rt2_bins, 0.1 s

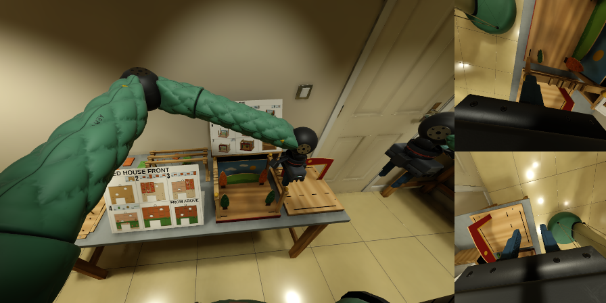R 436 -623 291, 0 0 -100, -100 0 0, 40. L 504 -284 225, 0 1 -100, 100 0 0, 0. Base. Camera 145 -19 720, 75 -6 -65, -9 -100 -1

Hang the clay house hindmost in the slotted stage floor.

0 128 129 128 128 128 128 162 136 144 128 128 126 128 204 128 128 128
